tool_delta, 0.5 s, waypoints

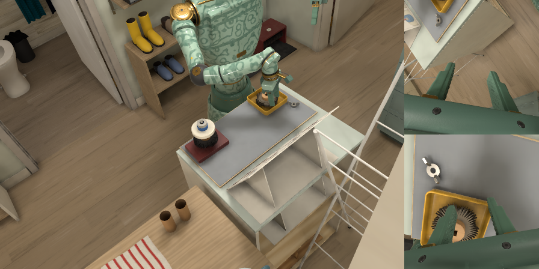R 139 1121 1107, 10 99 -8, -45 -3 -89, 48. L 353 968 1410, -15 87 -48, 27 50 82, 52. Base. Camera 2113, -12 76 64, 99 15 0

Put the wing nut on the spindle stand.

R565439545503490490500 L500500500500500500500 B500500500
